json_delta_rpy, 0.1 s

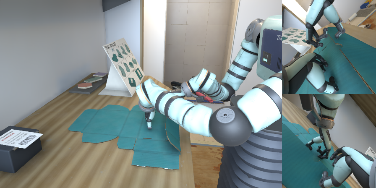R 442 -36 43, 31 -1 -95, 95 -3 31, 24, tips 13 14 90, 13 66 92, 6 36 63. L 497 11 -2, 0 1 -100, -14 99 1, 20, tips 12 -16 89, 14 -61 89, 5 -37 61. Base. Camera 446 764 416, 11 -93 -35, -99 -12 0

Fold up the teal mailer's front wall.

{"right": {"grip": 0.31, "thumb": {"thumb_x": 1.5, "thumb_y": -2.2, "thumb_z": 0.5}}, "left": {"rotation": {"roll": -0.2, "pitch": -0.1, "yaw": 0.0}, "grip": 0.31}}
